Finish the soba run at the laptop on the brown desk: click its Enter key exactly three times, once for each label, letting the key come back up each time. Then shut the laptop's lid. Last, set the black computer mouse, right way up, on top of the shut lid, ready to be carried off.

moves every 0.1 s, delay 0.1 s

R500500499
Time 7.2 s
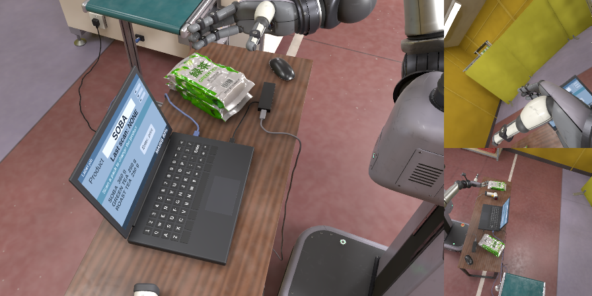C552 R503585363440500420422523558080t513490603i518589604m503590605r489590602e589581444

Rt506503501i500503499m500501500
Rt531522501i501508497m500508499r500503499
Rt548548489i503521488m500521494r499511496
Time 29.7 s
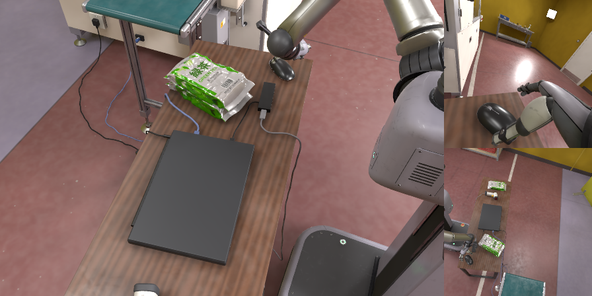C552 R550698493482589542587495548080t513489603i520589604m505590605r492534556e588609470

hold
hold
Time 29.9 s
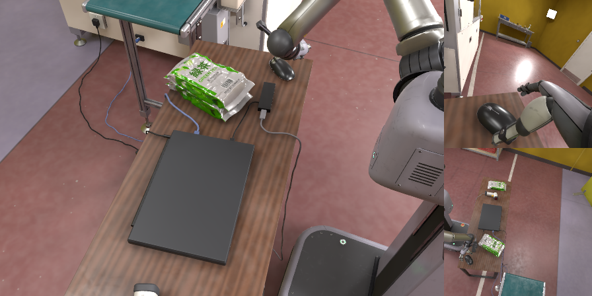C552 R550698493482589542587495548080t513489603i520589604m505590605r492534556e588609470

hold
hold
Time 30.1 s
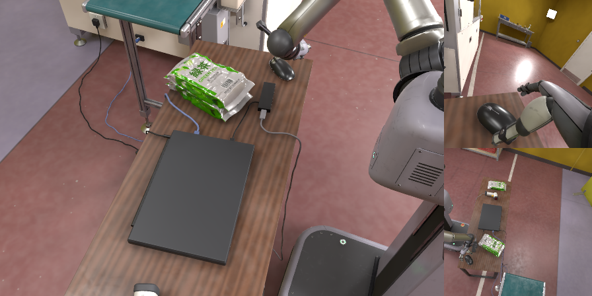C552 R550698493482589542587495548080t513489603i520589604m505590605r492534556e588609470

hold
hold
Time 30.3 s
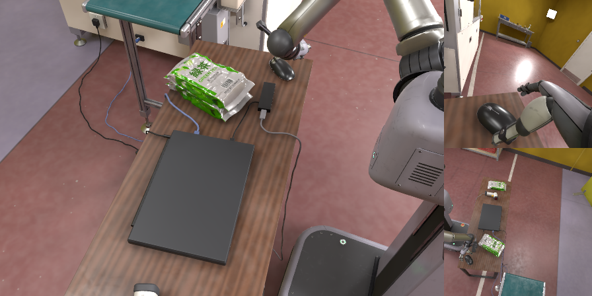C552 R550698493482589542587495548080t513489603i520589604m505590605r492534556e588609470

hold
hold
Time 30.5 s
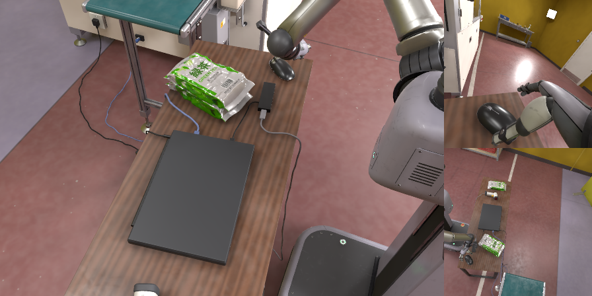C552 R550698493482589542587495548080t513489603i520589604m505590605r492534556e588609470

hold
hold
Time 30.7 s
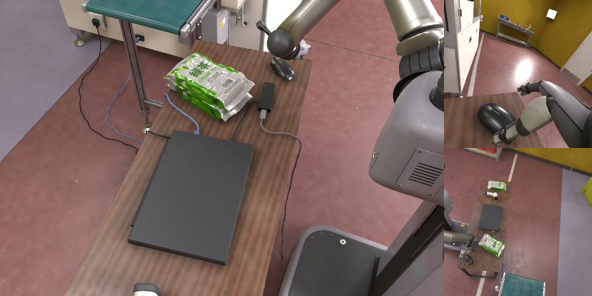C552 R550698493482589542587495548080t513489603i520589604m505590605r492534556e588609470

hold
hold
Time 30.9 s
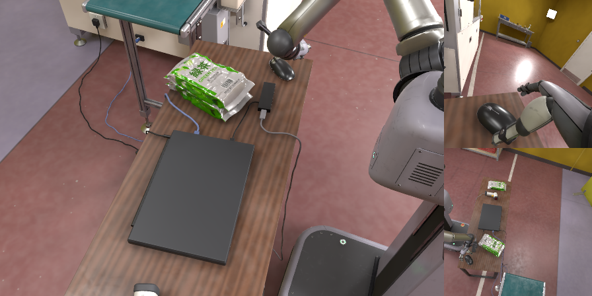C552 R550698493482589542587495548080t513489603i520589604m505590605r492534556e588609470

hold
hold
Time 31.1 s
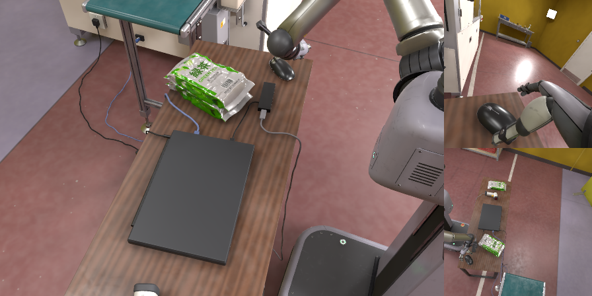C552 R550698493482589542587495548080t513489603i520589604m505590605r492534556e588609470

R499507503500501500500t500503501i500497501m500497500
R497515506500502500500
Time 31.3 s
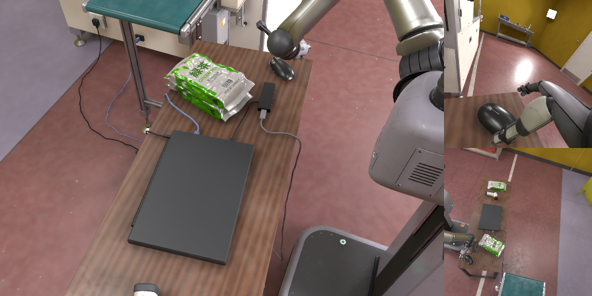C552 R550698493482589542587495548080t513489603i520589604m505590605r492534556e588609470

R495523509500503500500
R494527509500503500500
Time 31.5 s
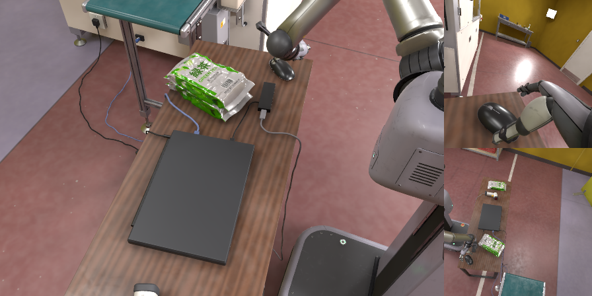C552 R550700494482589542588495547080t513491604i520587605m505587605r492534556e587610470

R496527507
R498525504
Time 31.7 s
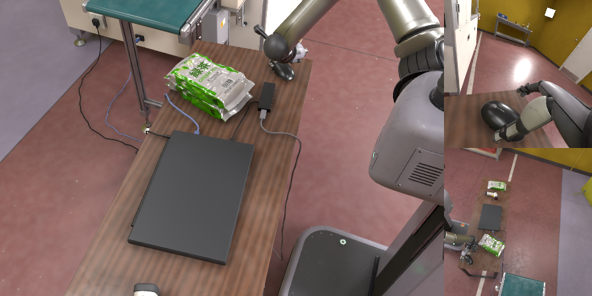C552 R549704496483589542589495546080t513492604i520587605m505587605r492534556e584613471

R499520501
R500515500
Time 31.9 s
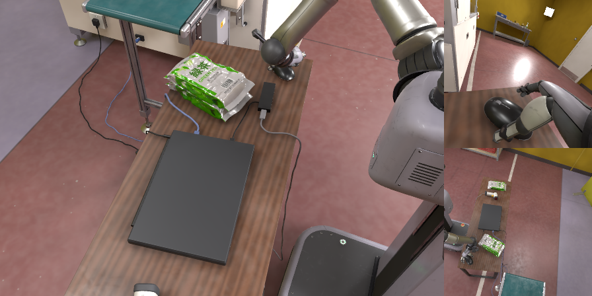C552 R548709497484589542589495545080t513492604i520587605m505587605r492534556e581616471

R500509499
hold
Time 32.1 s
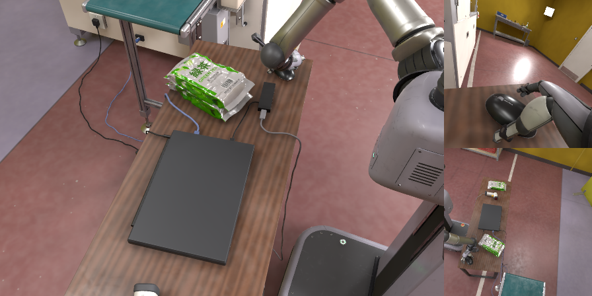C552 R548712497484589543589495545080t513492604i520587605m505587605r492534556e580617471

hold
hold
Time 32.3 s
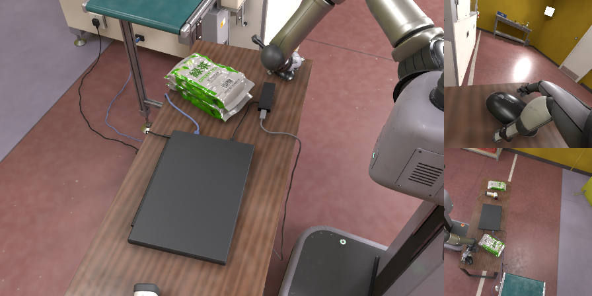C552 R548713497484589543589495545080t513492604i520587605m505587605r492534556e580618471

Rt499507501i500495501m500495501
Rt499514500i500487500m500487500
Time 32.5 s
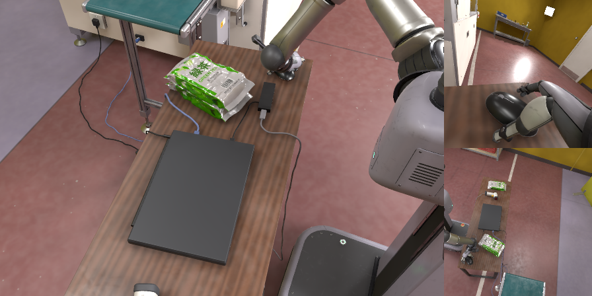C552 R548713497484589543589495545080t514492604i520587605m506587605r492534556e579618471

Rt499514501
Rt499513500i500491499m499488500
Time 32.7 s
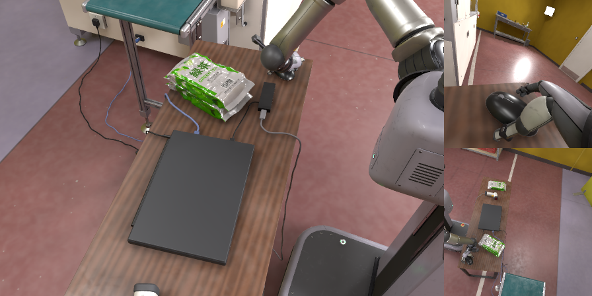C552 R548713497483589543589495545073t514496604i520580606m506583605r492534556e580618471

Rt498503500i500501500m499499500
Rt498508500i500498500m499496500r500500499
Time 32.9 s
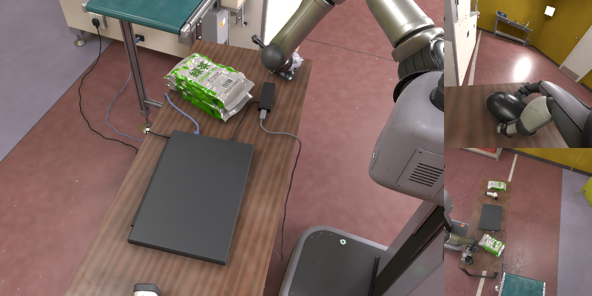C552 R548713497483589543589495545060t514502604i520573605m506576605r492534556e580618471

Rt499511500i500496500m499494500r500500497
hold
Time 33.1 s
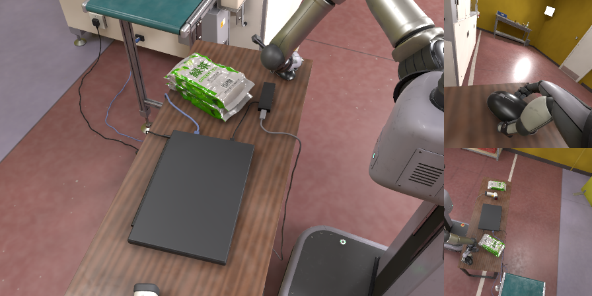C552 R548713497483589543589495545058t514504604i520574605m506576605r492534555e580618471

Ri500496500
Rm500494500r500500498
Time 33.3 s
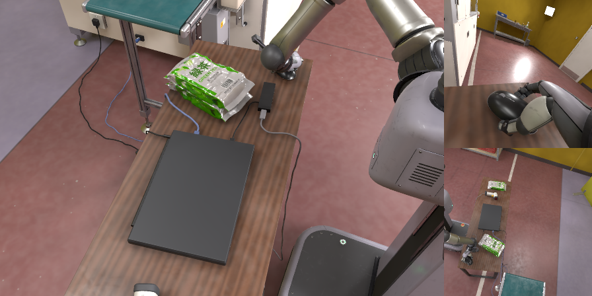C552 R548713497483589543589495545054t515506605i520572605m506575605r492534553e580618471

Ri500496500r500500498
Rr500500498
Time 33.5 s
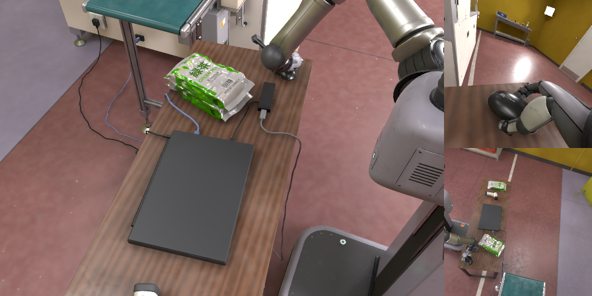C552 R548713497483589543589495545054t515506605i520572605m506574605r492534552e580618471

hold
R500497499t498509500m499495500r500500498
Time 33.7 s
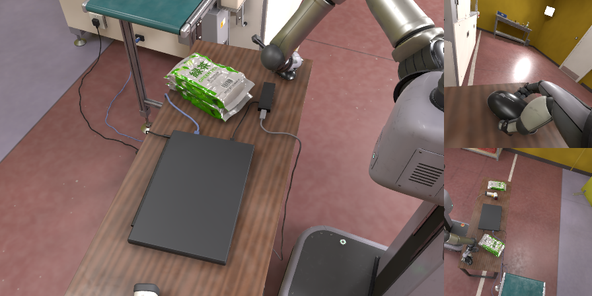C552 R548713497483589543589495545054t515506605i520571605m506574605r492534551e580618471

R500490499
R500482499
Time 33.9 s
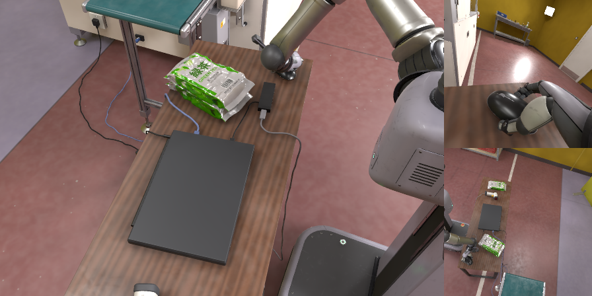C552 R548713497483589543589495545053t515506605i520571605m506574605r492534550e580618471

R500477499t500508500r500501499
R501480499
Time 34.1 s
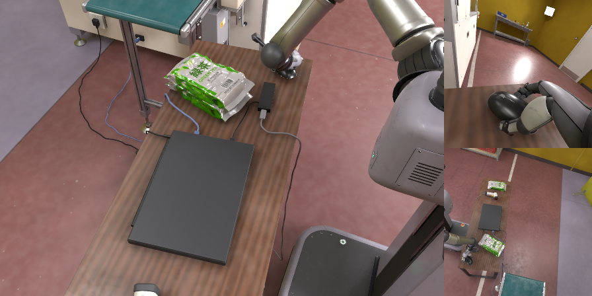C552 R548711497484589542589495545053t513507605i520571605m505574605r492534549e581617471

hold
R500494499
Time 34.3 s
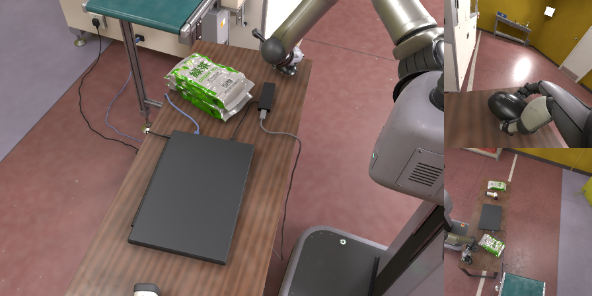C552 R548707497483589542589495545053t513507605i520571605m505574605r492535549e582614471

Rt502508500r500501499
hold
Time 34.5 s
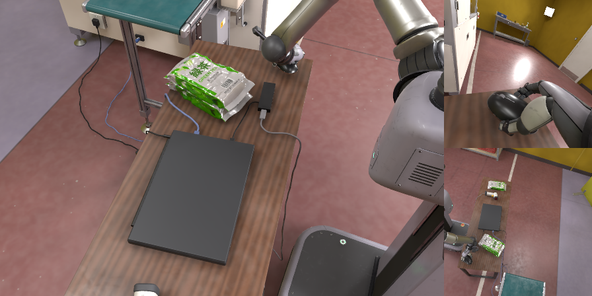C552 R548706497484589542589495545053t513507605i520571605m505574605r492535548e583614471

hold
R498490494500498500500
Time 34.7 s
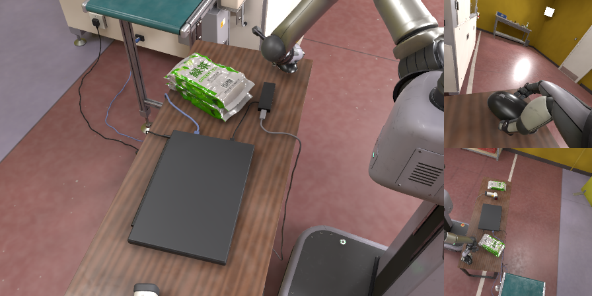C552 R548706497484589542589495545053t514507605i520571605m505574605r492536548e583614471

R494481488500494500500
R489467479500490500500
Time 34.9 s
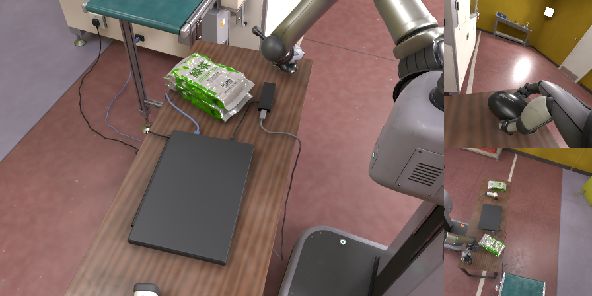C552 R548705496484589542589495545053t514507605i520571605m505574605r492536548e583613471

R485459471500486500500
R480456461500483500500
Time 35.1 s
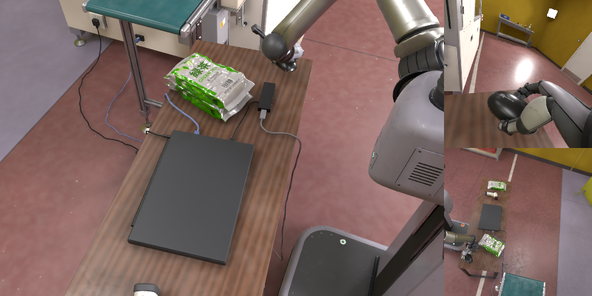C552 R546701494481589541587495550053t514507605i520571605m505574605r492536548e584610470

R476459452500481500500e501475484
R471469445501480500500e489480482
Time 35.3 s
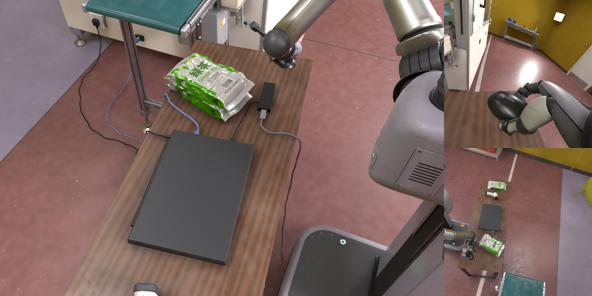C552 R544694488478589539582495557053t514507605i520571605m505574605r492536548e586606468

R468480440501480500500e478486480
R466490437500480500500
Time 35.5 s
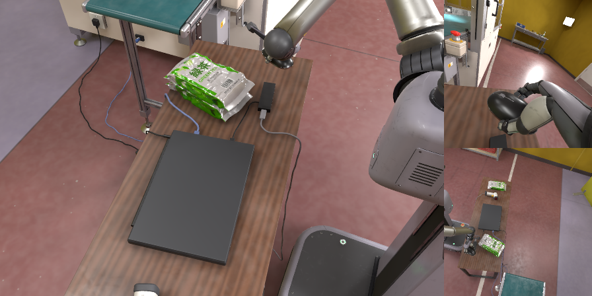C552 R539688480473589537575495566053t514507605i520571605m505574605r492536548e585602465

R465497435500480500500
R465500434499480500500
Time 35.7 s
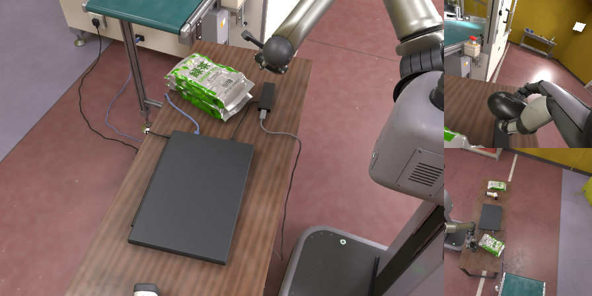C552 R534686469469589534567495574053t514507605i520571605m505574605r492536548e580600461

R465501434500480500500
R465501434499481500500
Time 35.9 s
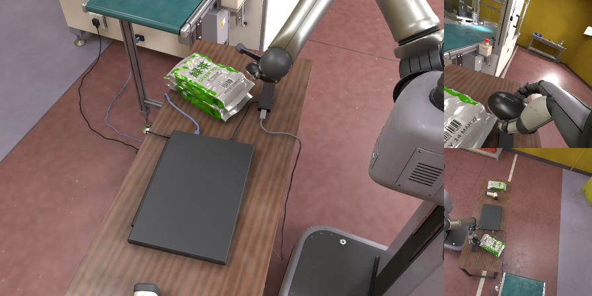C552 R528686459466589531558494581053t514507605i520571605m505574605r492536548e574599456

R465502434500481500500
R464502435499481500500
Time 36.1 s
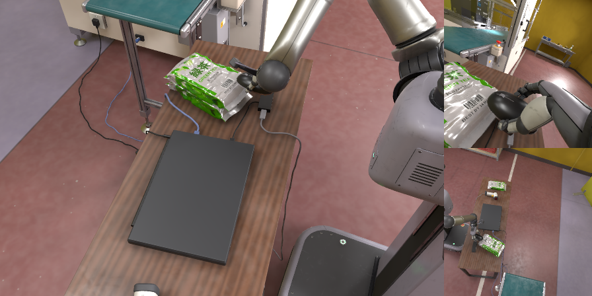C552 R522686448463589527549494587053t514507605i520571605m505574605r492536548e568599451

R464502435500480500500
R465501435500480500500
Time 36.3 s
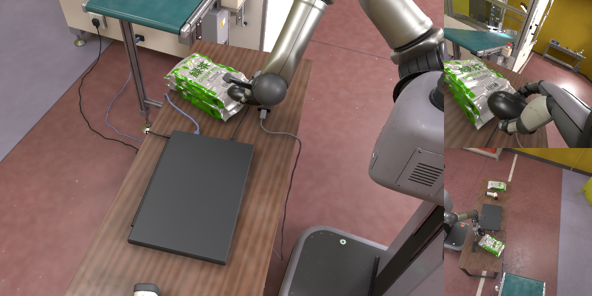C552 R516686437460589522539494592053t514507605i520571605m505574605r492536548e562600444

R465501435500480500500
R465501435499480500500t499509499i499496500m501495499
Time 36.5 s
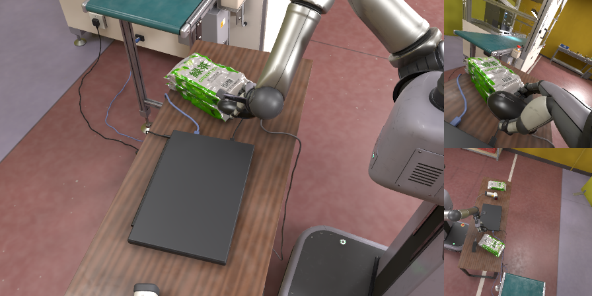C552 R510687427458589518529494596053t514507605i520571605m505574605r492536548e557601438

R465502435499481500500
R467507438500480500500
